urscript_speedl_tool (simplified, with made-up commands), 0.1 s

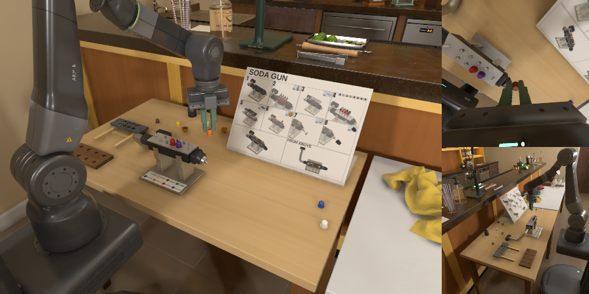R -43 454 823, 0 100 0, 97 0 24, 13. Base. Camera 1416, -1 54 84, 100 2 0

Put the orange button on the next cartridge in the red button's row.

speedl(in_tool([0.093, -0.216, -0.002, 0.00, 0.00, 0.00]), a=5)
rq_move(255)
set_base([0.000, 0.000, 0.00])
